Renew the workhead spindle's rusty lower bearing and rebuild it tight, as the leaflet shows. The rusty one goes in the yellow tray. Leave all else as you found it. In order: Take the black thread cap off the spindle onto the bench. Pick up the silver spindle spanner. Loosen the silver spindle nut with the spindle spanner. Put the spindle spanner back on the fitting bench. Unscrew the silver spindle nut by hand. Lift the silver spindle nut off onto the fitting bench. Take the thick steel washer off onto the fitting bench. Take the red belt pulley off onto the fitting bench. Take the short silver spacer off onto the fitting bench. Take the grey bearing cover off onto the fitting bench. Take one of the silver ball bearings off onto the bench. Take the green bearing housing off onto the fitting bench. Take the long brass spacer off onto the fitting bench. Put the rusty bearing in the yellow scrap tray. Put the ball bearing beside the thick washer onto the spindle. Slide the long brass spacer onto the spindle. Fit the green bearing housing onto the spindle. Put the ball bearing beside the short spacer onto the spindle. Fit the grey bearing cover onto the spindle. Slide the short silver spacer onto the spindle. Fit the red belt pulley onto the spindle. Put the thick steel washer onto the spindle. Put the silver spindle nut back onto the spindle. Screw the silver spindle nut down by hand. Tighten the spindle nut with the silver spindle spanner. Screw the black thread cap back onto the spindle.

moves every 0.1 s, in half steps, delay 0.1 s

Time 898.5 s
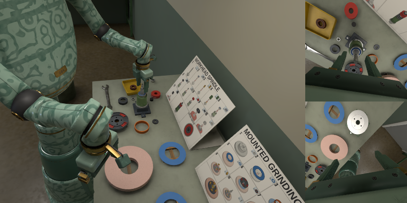C541 R474633327500600500463500407110e416604362 L495658462501600500561499421056e440609510

L473436513501500502516
L443462529
L419490540e441490555
L409514543e417494548
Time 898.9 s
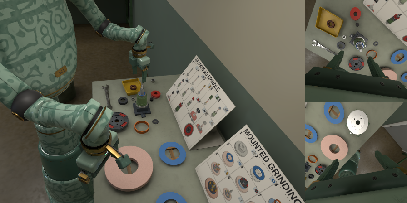C541 R474633327500600500463500407110e416604362 L486646467501600500561500421072e434606520

L418544538e409498534
L438574529e416502514
L458594520e433506500
L473604513e456508491
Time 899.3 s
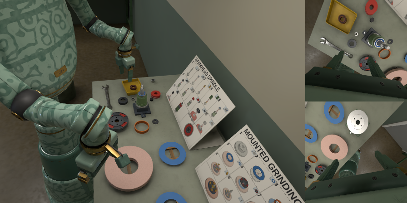C541 R474633327501600500463500407110e416604362 L471659474500600500561500421072e417606524

L482604508500502500500e473510486
L490600506e487510482
L494586501e498510480
L498564501e503510485
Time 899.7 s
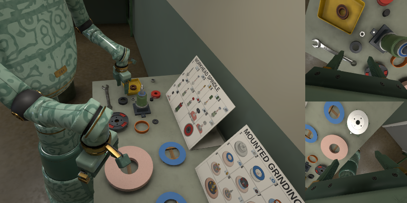C541 R474633327501600500463500407110e416604362 L467682476500600501560501420072e413608520

L500538500e501506490
hold
L500502500
L500500500
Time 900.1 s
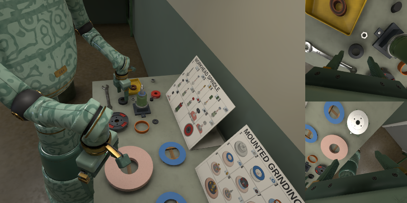C541 R474633327501600500463500407110e416604362 L467689476500600500560500420072e413609519

hold
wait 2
L500516500
L500534500498500501500
L500536500
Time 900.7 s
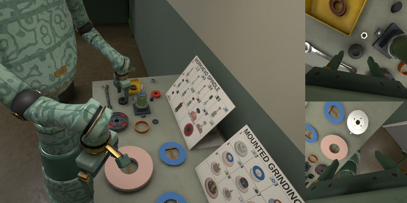C541 R474633327501600500463500407110e415604362 L467691476500600500560500420072e414610518

L498532501
L498526501
L500522500
L500512500
